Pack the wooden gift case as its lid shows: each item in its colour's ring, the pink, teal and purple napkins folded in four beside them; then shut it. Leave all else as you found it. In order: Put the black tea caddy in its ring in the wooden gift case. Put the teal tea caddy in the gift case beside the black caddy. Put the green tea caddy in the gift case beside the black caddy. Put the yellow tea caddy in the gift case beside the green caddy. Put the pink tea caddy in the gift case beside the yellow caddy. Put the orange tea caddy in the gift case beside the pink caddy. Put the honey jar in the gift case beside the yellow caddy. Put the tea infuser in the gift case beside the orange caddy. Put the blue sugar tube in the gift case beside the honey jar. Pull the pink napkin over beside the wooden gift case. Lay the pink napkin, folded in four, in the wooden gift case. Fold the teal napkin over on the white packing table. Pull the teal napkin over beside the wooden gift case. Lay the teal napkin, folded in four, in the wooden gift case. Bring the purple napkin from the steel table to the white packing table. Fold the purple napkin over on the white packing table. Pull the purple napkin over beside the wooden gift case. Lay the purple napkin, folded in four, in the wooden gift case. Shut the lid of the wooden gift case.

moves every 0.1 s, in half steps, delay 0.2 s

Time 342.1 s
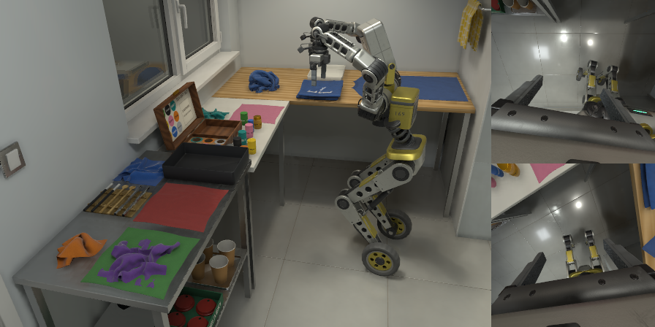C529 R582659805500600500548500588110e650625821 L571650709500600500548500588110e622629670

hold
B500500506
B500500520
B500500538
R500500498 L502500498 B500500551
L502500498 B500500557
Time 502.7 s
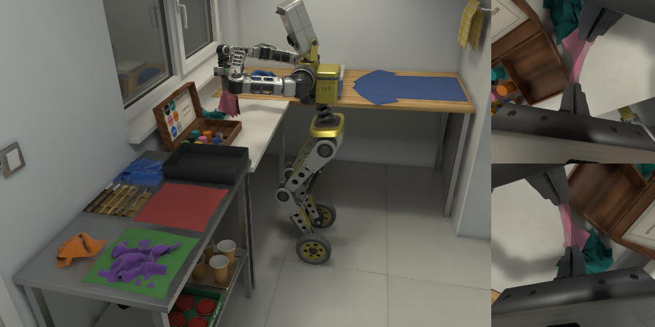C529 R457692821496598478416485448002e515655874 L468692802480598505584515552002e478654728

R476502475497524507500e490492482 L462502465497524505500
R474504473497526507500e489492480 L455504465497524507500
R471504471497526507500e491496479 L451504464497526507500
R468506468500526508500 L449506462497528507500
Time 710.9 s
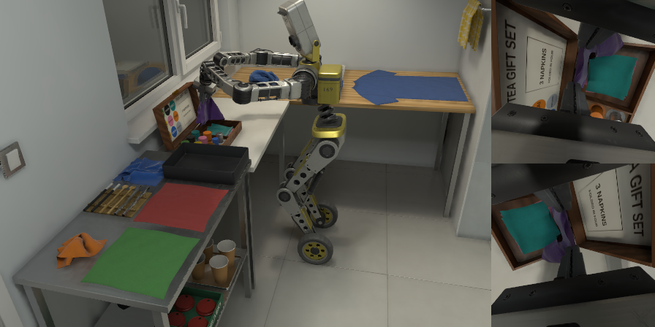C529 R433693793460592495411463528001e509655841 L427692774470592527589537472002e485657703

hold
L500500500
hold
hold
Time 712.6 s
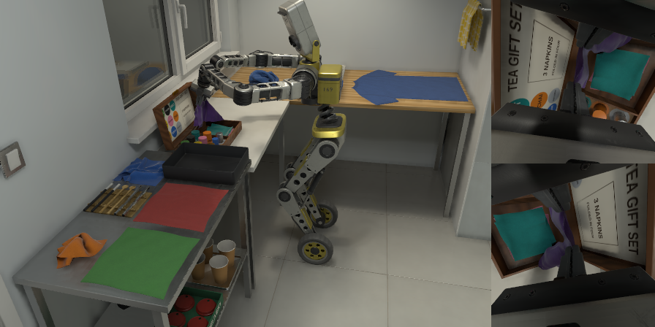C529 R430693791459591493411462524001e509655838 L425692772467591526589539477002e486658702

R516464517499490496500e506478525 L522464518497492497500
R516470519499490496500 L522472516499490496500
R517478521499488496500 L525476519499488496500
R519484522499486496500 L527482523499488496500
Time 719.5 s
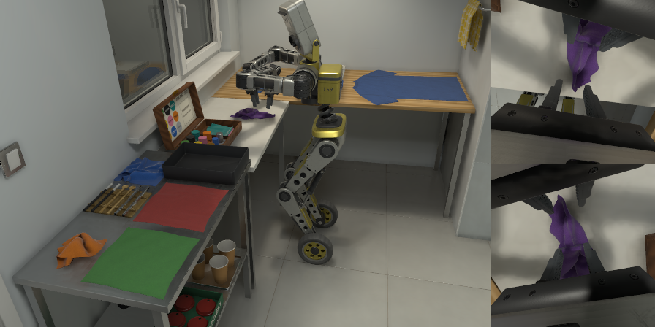C529 R501719834515599495463500407039e535661896 L519720825486599505537500593040e487659762

R484494520500522502500 L472494494500524498500
R481496525500524502500 L466494493500526500500
R479496527502528502500 L460494494500528500500
R478496529502530502500 L454494496498530498500
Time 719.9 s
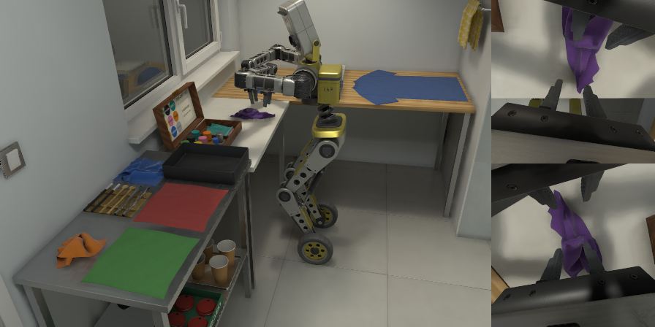C529 R497717838512599493449500414039e538661898 L514718824488599507552500586040e484658757

R474496532502530502500 L450494495498532498500
R473498535502532502500 L446496495500534498500
R473498535502534502500 L444496496500536498500
R471496535503534503500e510492506 L440496497500536500500
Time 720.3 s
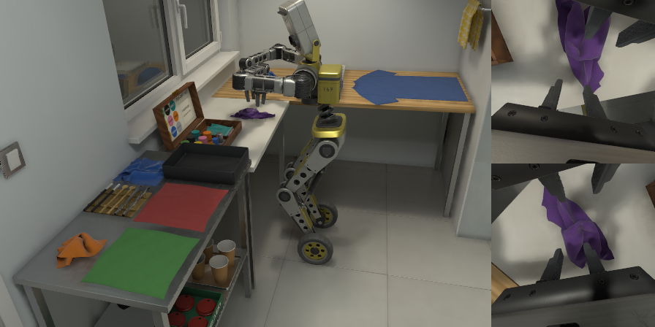C529 R492717845510599492431500428039e540661899 L504717823491599509570500571040e482658750

R471496537503534503500e510490506 L440496497498536500500
R471498537502534502500 L440496495498536500500
R471498535502532502500 L440496497500536500500
R472498533502532502500 L440498497500536500500
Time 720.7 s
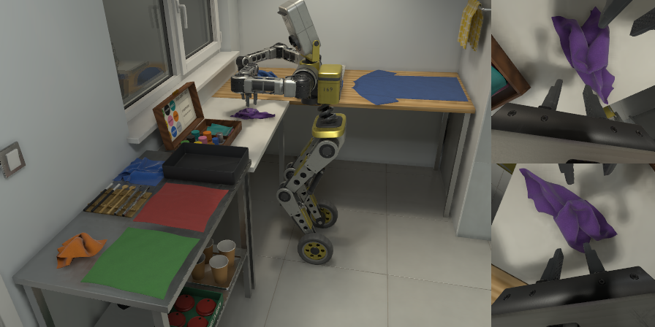C529 R486716853505599491414500448039e541660900 L490716822494599510587500549040e481659744

R474498532502530500500 L444498496498534500500
R474498532502528500500 L446498497498530500500
R475498528502526502503 L449498499500528500500
R479500525502524502500 L454498498500526500500
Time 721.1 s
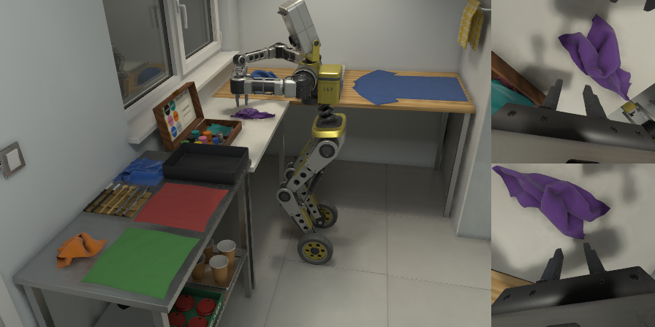C529 R480715861503600492404501471039e541660900 L477715821497599511597500525040e480660743

R482500522502522502500 L460498496498524500500
R484500520502518500500 L467500499498520500500e502494508
R487498517500514500500 L473500500500516500500
R492500510500510500500 L482498500500510502500
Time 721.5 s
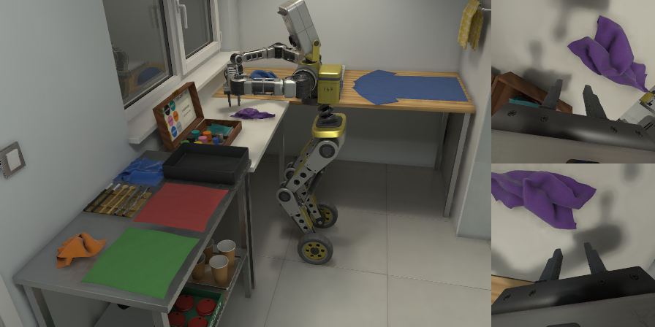C529 R475715866501600493401500488042e540659899 L468715820500599510600499506040e481661744

R495500507500506500500 L490500500500506502500
R497500503 L494500499
hold
hold
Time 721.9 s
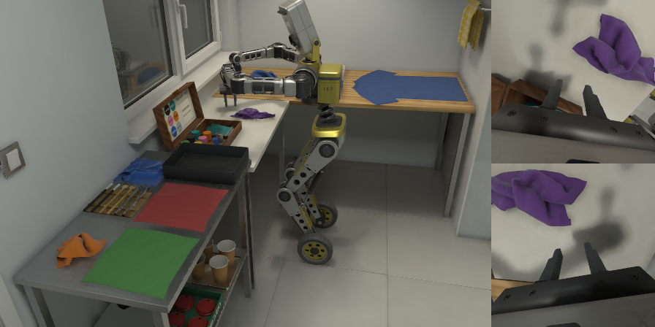C529 R473715868501600493400501495042e540659899 L464715820500599510600500498040e481660744

hold
R505508493500506500500 L502506510500504500500
R509516486498512500500 L503516522502510500500
R514526479494520501500 L506526536504516499500
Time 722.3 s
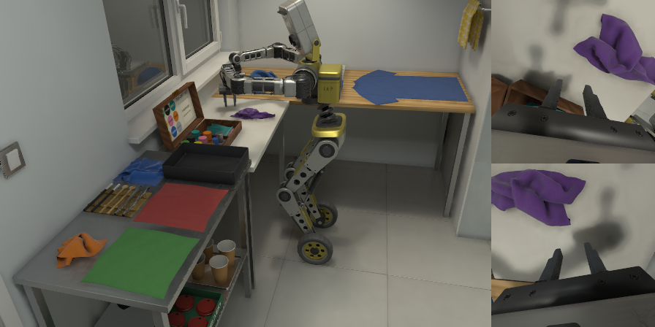C529 R473716867501600493400500497042e540660899 L464716821500599511600500497040e481661745

R516532470490526500500 L508534547506520499500
R518536468490528500500 L507536552506520499500
R518536468492526502497e514510509 L506536548506520499500
R515528474492520502500 L507528540506516501500
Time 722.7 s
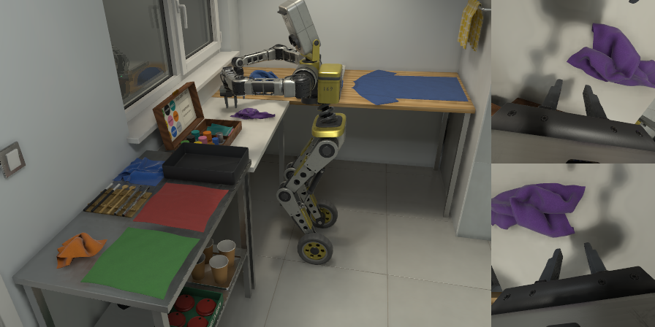C529 R477722862498599487401500515042e542663901 L465723830503599514599499483040e483666753

R509518484494514501500 L506518527504512501500
R504508491498508500500 L501508514
hold
hold
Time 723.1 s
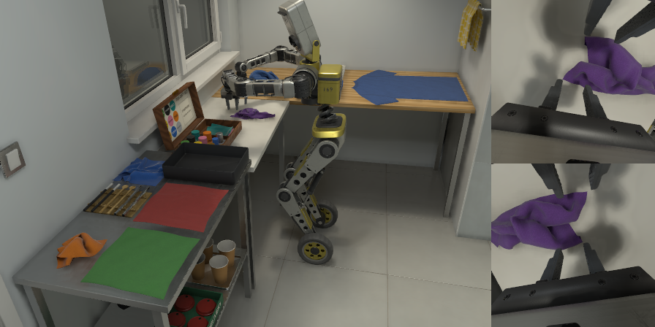C529 R479727858496599484404500526039e544665902 L466727837504599516597500474040e485669759

R500500500
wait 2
R499512496500500500497 L500510500500500500496
R500522492500500500494 L500522502498500500492
R500530492 L503532503
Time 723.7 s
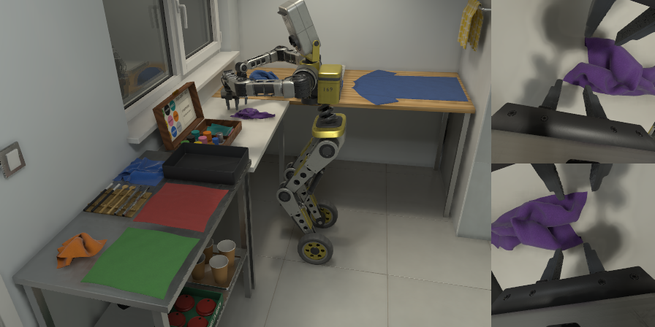C529 R479727857496599484404500526039e544665902 L466727837504599516597500474040e485670759

R502534491 L503532503498500500500e505508513
R503532493 L500532502
R501526496 L498526500
R500522498 L500522500
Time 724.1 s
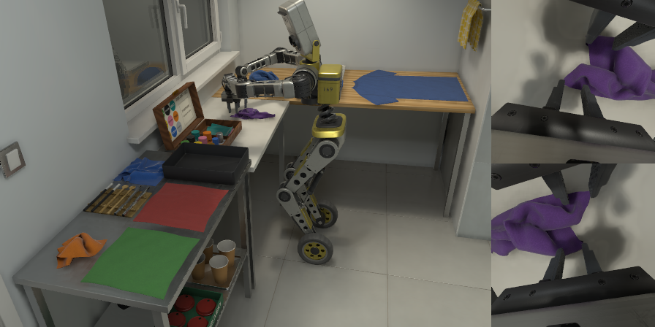C529 R479734855496599484403500526033e543668901 L467734837504599515597500474032e486672761

R500516500 L500516500
R500508500
hold
hold
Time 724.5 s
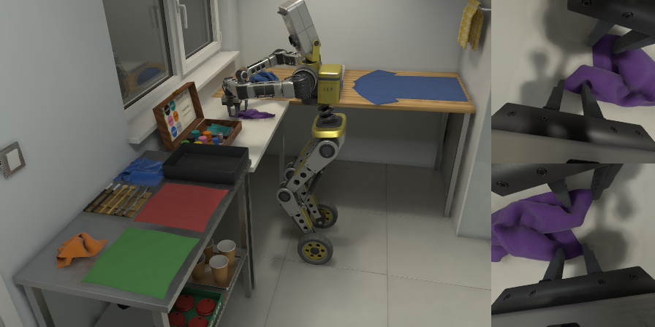C529 R479738855496599484404500526033e542670900 L467738837504599515597500474032e487674761

L500500500
R500502500 L500504500
R500504500 L500508502
R500506500 L500508502
R500506498 L500508502
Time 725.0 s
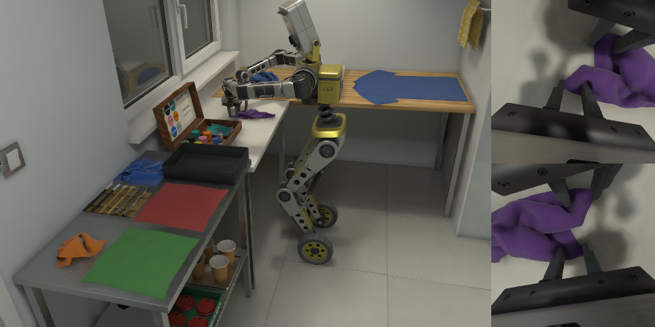C529 R479739855496599484404500526033e542670900 L467739837504599515597500474032e487675761

L500510502
R500506500498500500493 L500512500500500500492
L500510500
hold
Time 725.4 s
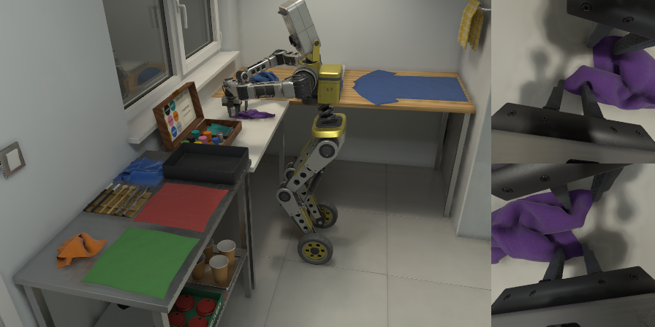C529 R479739855495598483404500526026e542670900 L467739838504599515597500474030e487675762

hold
R500506500500500498493 L498508500500500500494
hold
R500506502500500500493 L498508498500500500493
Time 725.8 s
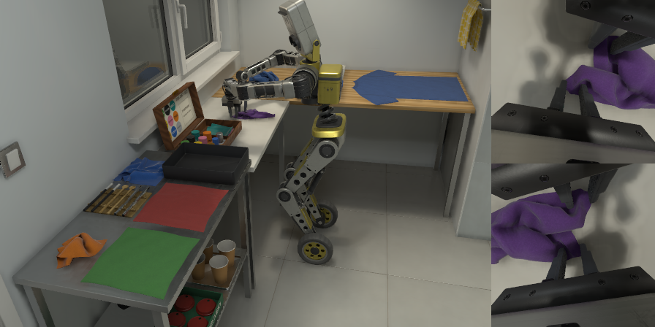C529 R479739855495598483404500526019e542670900 L467739838504599515596500474019e487675762

hold
R502508502500500500495 L500508498500500500496
hold
R502506500500500498495 L498510498500498500495
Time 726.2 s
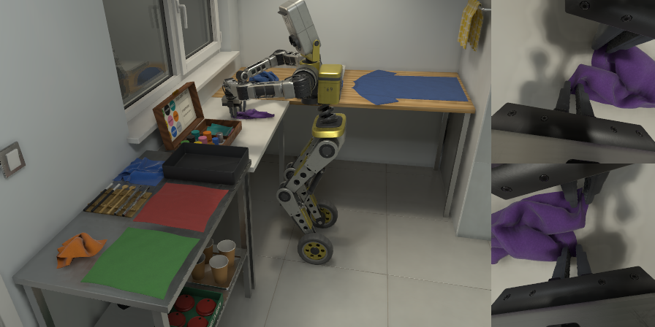C529 R479739855495598483403499526006e543670900 L467739838504599515596500473006e487675762

hold
R500508502
hold
R500506502
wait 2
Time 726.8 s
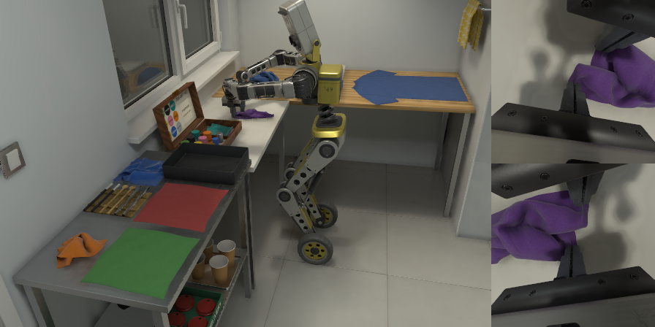C529 R479739855495598483403500526002e543670900 L467739838504599516597500474002e487675762

R500504502 L500506498
R500502502 L500504498498500500500
R500498502 L498500498
R500492502502500498500 L497492497
R498482502 L499482496
R497474503502500500500 L499474494
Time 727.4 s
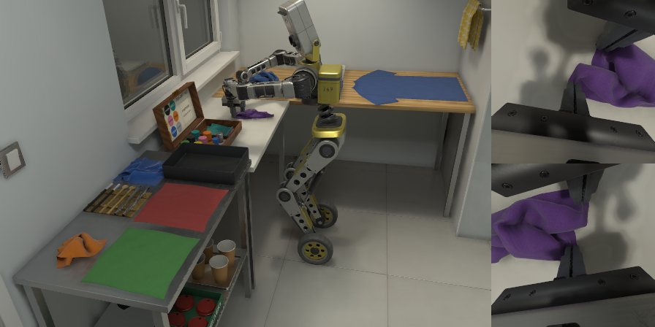C529 R480738855496599483403500526002e543670900 L466739837504599515597500474002e487674761

R495466505502502502500 L496466491498500500500
R494456510502502502500 L493458487498500502500
R494448511502500502500 L495448485498500502500
R492444512504500501500 L494444483498500502500
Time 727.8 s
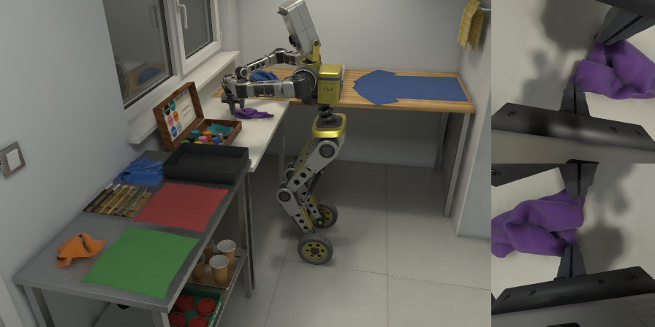C529 R478731857495599485404499527002e543667901 L466731835503599514597501474002e485671759

R491440514504500501500 L490438482499500504500
R489436515505500503500 L489436480497500505500
R489436515505500503500e500468498 L491436479497500505500e494456481
R489438515505500503500e497464497 L492436481499500504500
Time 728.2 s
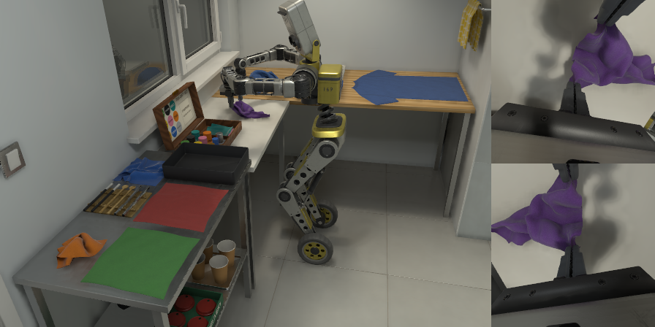C529 R476717860493599488404497527002e543661901 L464718831500599513597503474002e483664755

R486440513505500503500e495472495 L490438482499498504500
R486442513505502503500 L491442486499500504500
R487444515505502503500 L489444488497500507500
R485444514505500505500 L485444489497498507500
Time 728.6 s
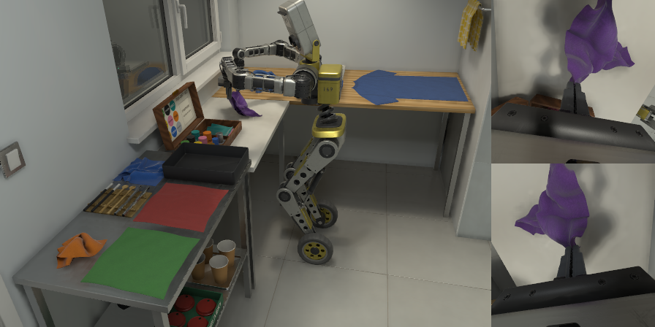C529 R474704863491599492404494527002e542655900 L462704827496599512596507474002e483655751

R483440514508500508500 L481440490498498509500
R481438514508500510500 L479438490499500513500
R477436515508502510500 L476436493499500515500
R475436516509502512500e495466489 L474436493499500515500
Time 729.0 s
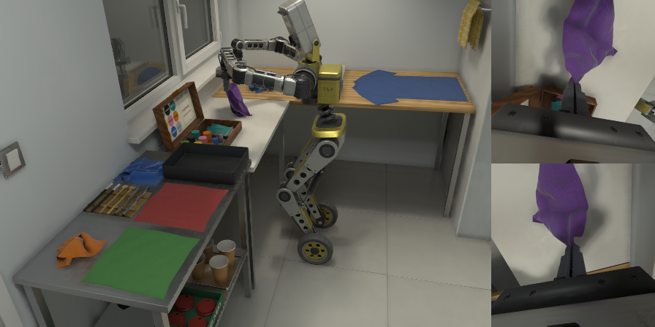C529 R470690866485599497404487527002e542650899 L458690825489599510596513475002e484648751

R477436515509500512500 L472436494499500515500
R477438517509500512500 L472438494499498516500
R479444515509500512500 L474444495499498515500
R480450512509500512500 L474450495499500515500
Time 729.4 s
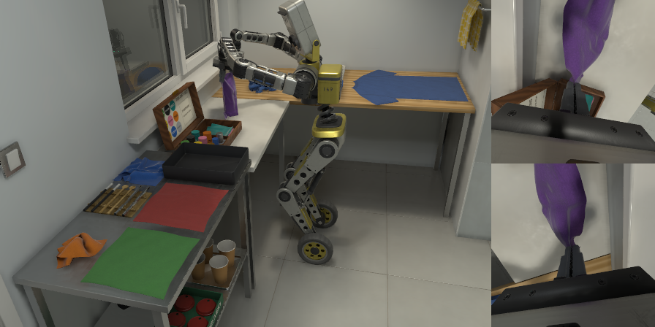C529 R465676869477597503406477526002e540643896 L452676823478597510594524475002e486640751

R482456512506500511500 L477456497499500513500e513472505
R484464510506500509500 L481464498498500511500
R489474506 L487474499500500508500
R493484504503500503500 L492484500
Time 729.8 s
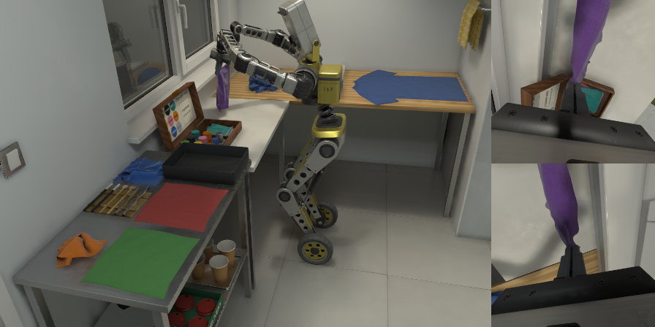C529 R461666872469595508409468525002e540639894 L447666822469595508591532475002e488635753

L496494499500500502500
hold
L500500500
hold
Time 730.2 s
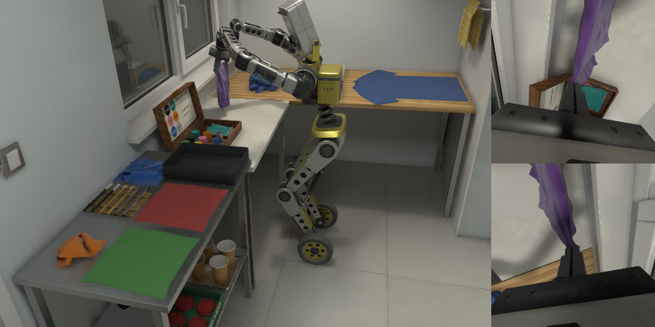C529 R460664872467594509409466524002e539639894 L446664822467594509591534475002e489634753

hold
hold
hold
hold
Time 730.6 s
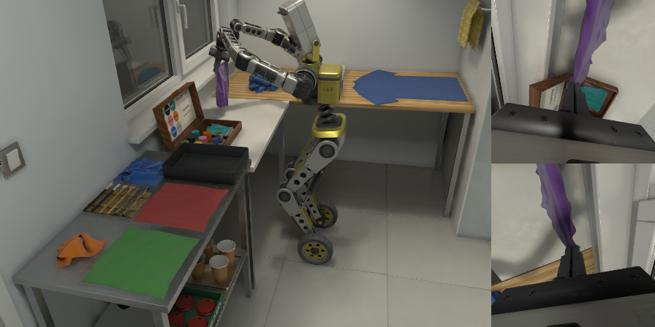C529 R460664872468594509409466524002e539639894 L446664822467594508591534475002e489634753

hold
hold
hold
hold
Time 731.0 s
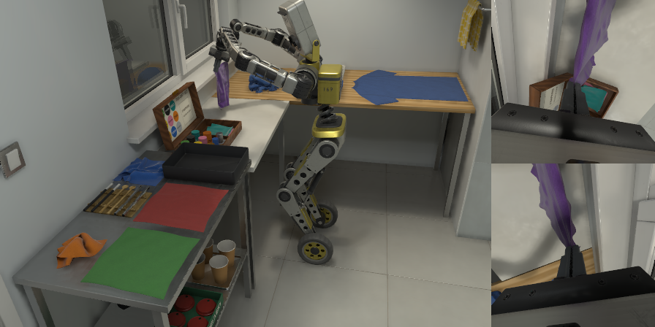C529 R460664872468594509409466524002e539639894 L446664822467594509591534475002e489634753

hold
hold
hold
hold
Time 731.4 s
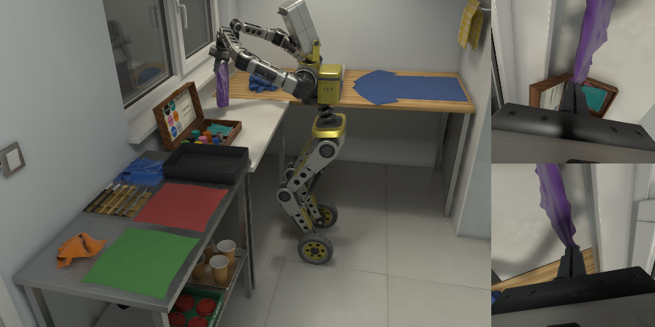C529 R460664872468594509409466524002e539639894 L446664822467594509591534475002e489634753

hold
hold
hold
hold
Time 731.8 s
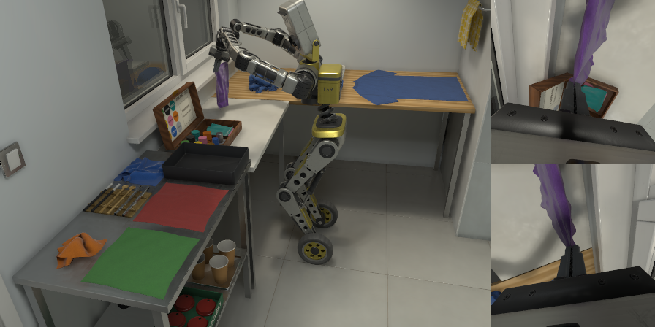C529 R460664872468594509409466524002e539639894 L446664822467594508591534475002e489634753

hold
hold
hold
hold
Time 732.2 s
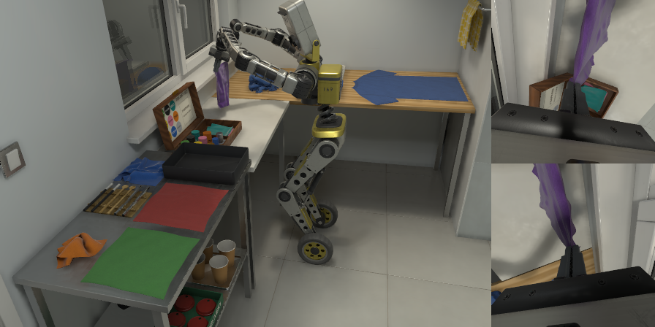C529 R460664872468594509409466524002e539639894 L446664822467594509591534475002e489634753

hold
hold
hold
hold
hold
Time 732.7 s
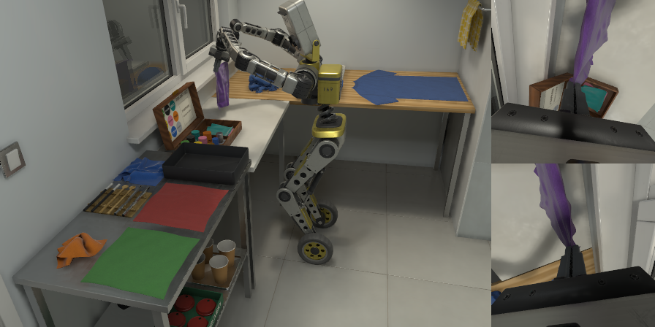C529 R460664872468594509409466524002e539639894 L446664822467594509591534475002e489634753

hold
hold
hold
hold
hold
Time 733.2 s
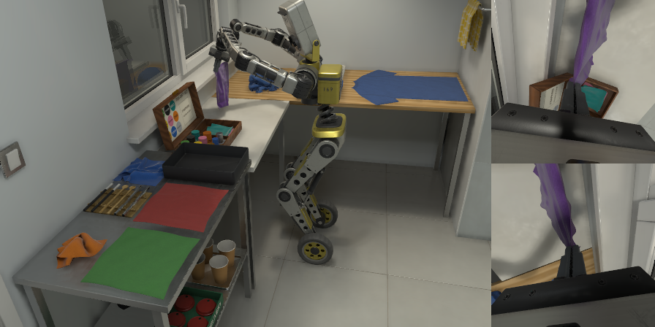C529 R460664872468594509409466524002e539639894 L446664822467594509591534475002e489634753

R500500502 L500500498
R501498506 L499500496
R502498508 L496500493
R502500510 L496498491
R503500514 L495498487
R500500500500500500500 L500500500500500500500
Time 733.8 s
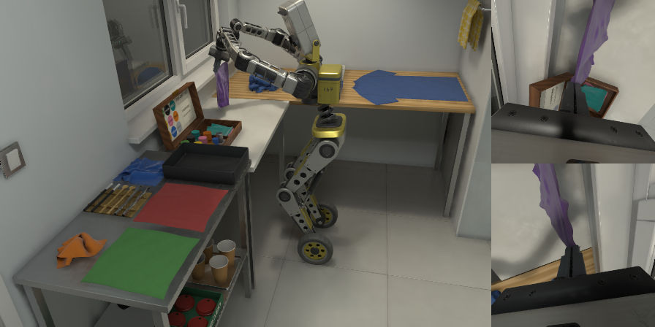C529 R460664873467594509409466524002e540639894 L446664821467594509591534475002e488634752

hold
R500502500502502500500
hold
hold
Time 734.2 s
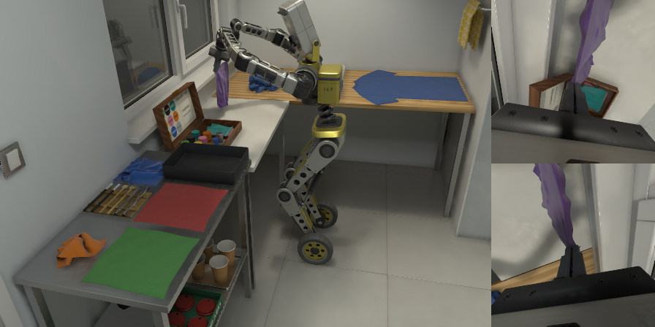C529 R460664873467594509409466524002e540639894 L446664822467594509591534475002e488634752

hold
hold
hold
hold
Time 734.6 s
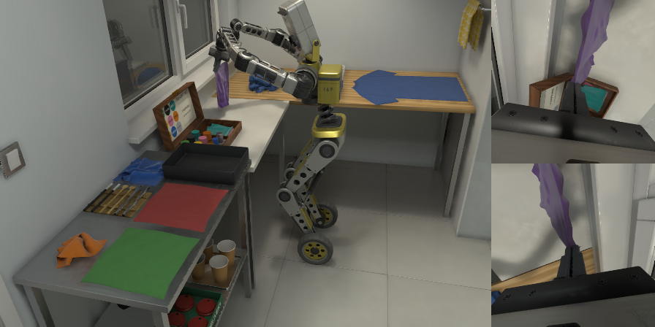C529 R460664873467594509409466524002e540639894 L446664822467594509591534475002e488634752

hold
hold
hold
hold
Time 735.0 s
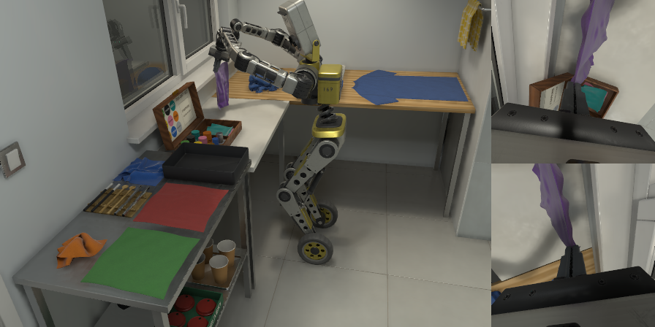C529 R460664873467594509409466524002e540639894 L446664822467594509591534475002e488634752

hold
hold
hold
hold
hold
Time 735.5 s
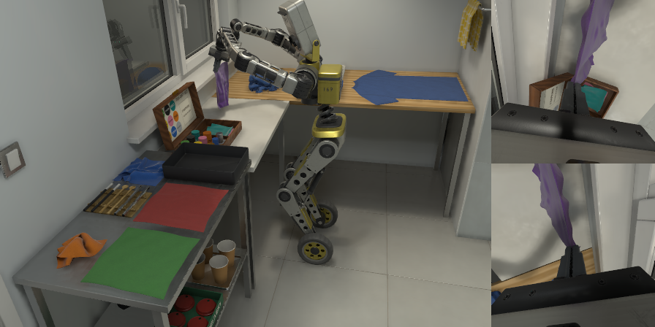C529 R460664873467594509409466524002e540639894 L446664822467594509591534475002e488634752

hold
R485502505500500502500 L486502503499498504500
R472506510501500506500 L471504506499498506500
R473510510 L471510506
R481514506503500503500 L480514504501500504500
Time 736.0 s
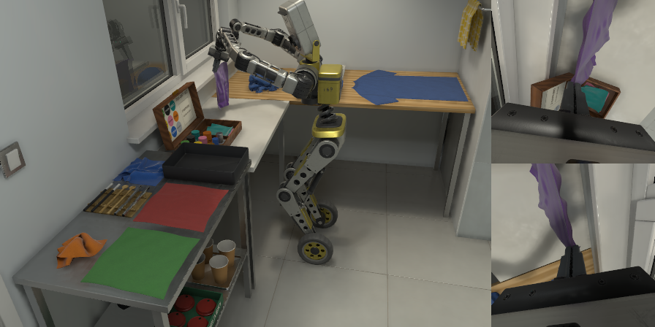C529 R457665874466593509410464524002e538639894 L443665822465593509590536476002e489634754

R487516505 L486516503
R495524503 L494522499
R504540499 L503540497
R512554497 L511554495
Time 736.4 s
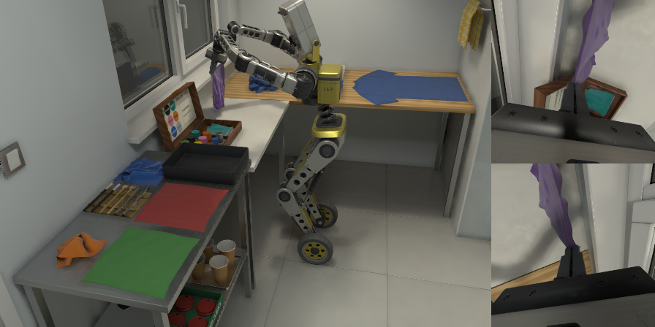C529 R454668875464593510410463524002e537641893 L440668823464593509590537476002e488637754

R520558496 L517558494
R525558494 L523556493e487518470
R531556493e527516523 L528554490
R535554492 L534554488
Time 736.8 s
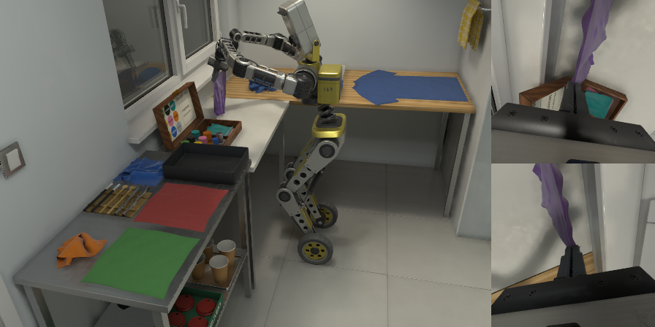C529 R458680874464593510410463524002e541647898 L444680822464593509589538476002e485642749

R539552492 L536554488
R541554491 L540554487
R545554490 L544550486
R546552488 L546550486
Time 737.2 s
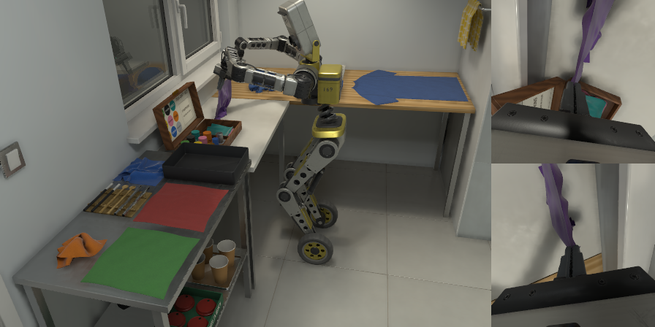C529 R466692872464593510410462524002e547651903 L452692820463593509589538476002e482646744

R548550487 L548550485
R550550487 L550550483
R552548487 L550548483e497510486
R554546486 L552546485
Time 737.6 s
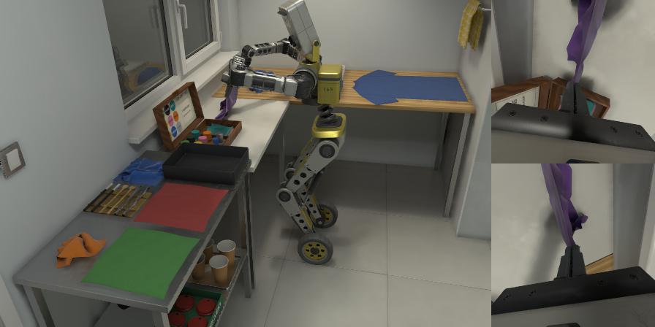C529 R476703869464593510410462524002e554656907 L462703817463593509589538476002e481651740

R555546488 L552544485
R552544487 L552544485
R552542487e529510510 L550542485
R550540487e526508509 L550540483
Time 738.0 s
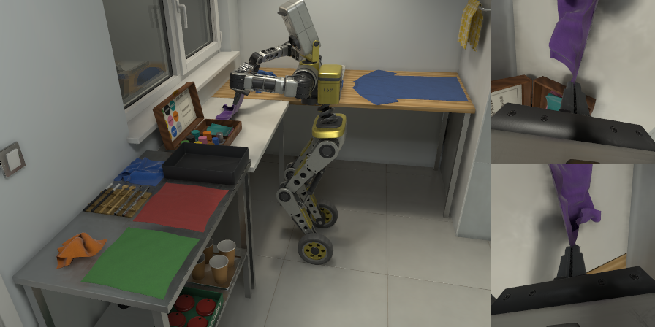C529 R487713866464593510410462524002e560660909 L473713814464593510589538476002e480654738

R548540487e526508509 L550538485
R549538489e522512506 L546538486
R547536490 L546536486
R546534488500502498500 L546534486498498498500
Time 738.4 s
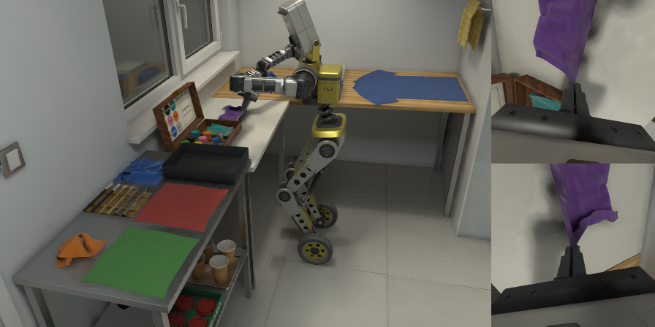C529 R498721863464593510410462524002e566662911 L484721811464593510590537476002e480657739

R546532488499502494500 L546534486497498495500
R546532488498500492500 L544530486498500492500
R543528491498500492500 L540526487498500492500
R539522492498500492500 L536522488496500493500
